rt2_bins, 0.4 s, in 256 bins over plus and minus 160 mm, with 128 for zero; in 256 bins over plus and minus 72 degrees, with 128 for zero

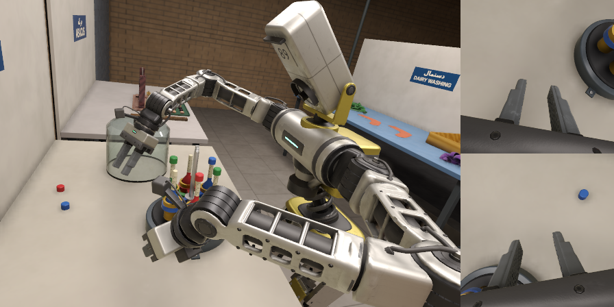R 555 -130 172, 46 26 -85, 49 -87 0, 42. L 475 201 172, 32 -56 -77, -87 -50 0, 30. Base. Camera 525 645 571, -32 -86 -39, -95 28 16

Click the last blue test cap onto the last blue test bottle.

0 189 109 82 131 123 116 159 128 128 128 128 128 128 186 128 128 128
